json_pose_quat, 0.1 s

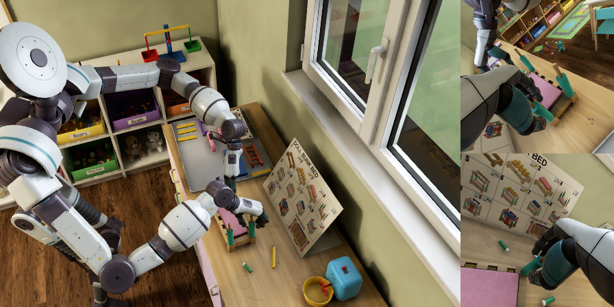R 794 -95 136, -1 -1 -100, 99 11 -1, 35, tips 21 30 153, 34 86 154, 9 86 154. L 701 109 135, 0 0 -100, -6 100 0, 34, tips 22 -30 153, 34 -85 155, 9 -85 154. Base. Camera 843 -1106 1564, -8 70 -71, 100 6 -5
{"right": {"position": [0.794, -0.095, 0.136], "rotation": [0.000, -0.668, -0.744, 0.004], "gripper": 0.035, "thumb": [0.021, 0.030, 0.153], "index": [0.034, 0.086, 0.154], "middle": [0.009, 0.086, 0.154]}, "left": {"position": [0.701, 0.109, 0.135], "rotation": [0.001, 0.032, -0.999, -0.002], "gripper": 0.034, "thumb": [0.022, -0.030, 0.153], "index": [0.034, -0.085, 0.155], "middle": [0.009, -0.085, 0.154]}, "base": [0.000, 0.000, 0.000]}

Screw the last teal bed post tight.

{"right": {"position": [0.796, -0.096, 0.137], "rotation": [0.003, -0.539, -0.842, -0.002], "thumb": [0.020, 0.031, 0.153], "index": [0.034, 0.085, 0.154]}, "left": {"position": [0.700, 0.109, 0.135], "rotation": [-0.002, 0.190, -0.982, 0.006], "thumb": [0.022, -0.030, 0.154]}}
